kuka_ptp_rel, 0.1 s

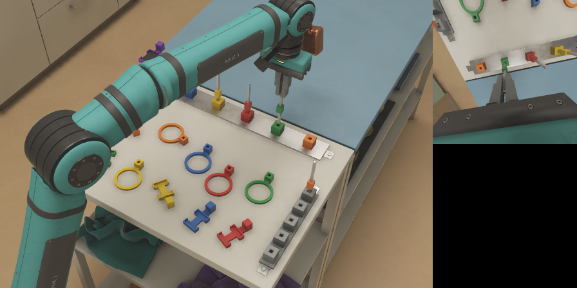R joints -4 18 73 0 89 -18, 836 48 152, 0 0 -100, -36 93 0, 5. Camera 101 -671 1089, 40 54 -74, 80 -60 -1

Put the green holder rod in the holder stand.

PTP_REL {A1 0.00, A2 -0.01, A3 0.31, A4 0.00, A5 -0.30, A6 0.00}
GRIP(0.0)
